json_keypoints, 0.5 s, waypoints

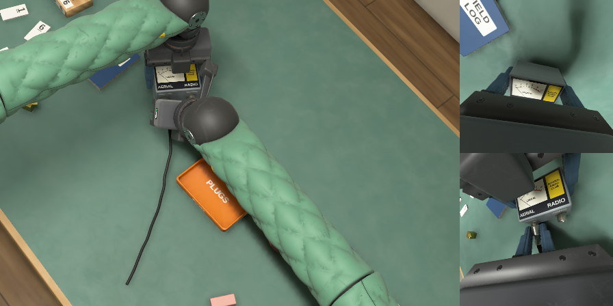R 923 -207 31, 47 42 -78, 35 -90 -28, 17. L 989 -206 29, -7 -3 -100, 37 -93 0, 85. Camera 286 -305 1184, 45 -3 -89, 21 -97 13
{"right": {"points": [866.8, -257.5, 124.0, 916.7, -190.2, 36.1, 929.6, -223.3, 25.9]}, "left": {"points": [998.3, -203.0, 148.1, 1008.6, -254.9, 28.3, 970.0, -157.4, 28.7]}}

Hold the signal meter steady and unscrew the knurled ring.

{"right": {"points": [837.3, -184.3, 110.0, 918.7, -199.1, 22.6, 924.9, -214.9, 33.3]}, "left": {"points": [997.7, -203.6, 146.8, 1008.6, -250.2, 27.0, 972.0, -162.7, 27.2]}}
